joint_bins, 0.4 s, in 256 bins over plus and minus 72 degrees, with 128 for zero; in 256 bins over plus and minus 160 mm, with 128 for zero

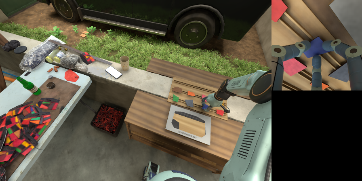R joints 7 58 82 2 34 -121, 562 -76 38, 1 0 -100, -37 93 0, 25, tips 0 -21 146, 17 10 146, -18 11 147. Torso joints 307. Base. Camera 33 239 808, 49 22 -84, 42 -91 0

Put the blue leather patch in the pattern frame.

129 114 151 129 119 119 19 128 128 128 128 128 128 128 128 128 128 128 128 128
